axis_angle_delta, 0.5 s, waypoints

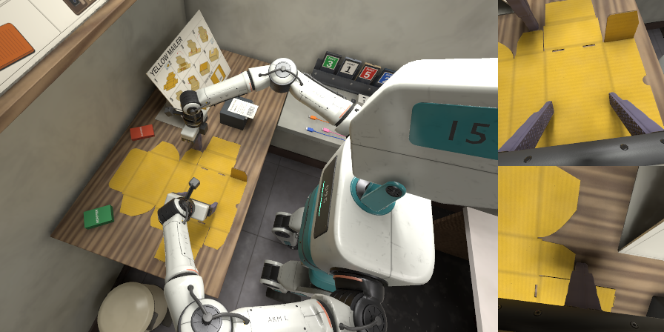R 594 -202 12, -1 0 -100, -3 -100 0, 0. L 502 18 19, -1 -47 -88, -100 2 0, 108. Base. Camera 318 277 874, 5 -47 -88, -96 -28 9

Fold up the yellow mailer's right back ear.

right position: 0.2 0.6 0.2; rotation: -0.39 -0.92 0.09 0.1
left position: 0.0 0.0 -1.1; rotation: 0.72 -0.63 0.30 0.4; gripper: 10.8
base: 0.0 0.0 0.0
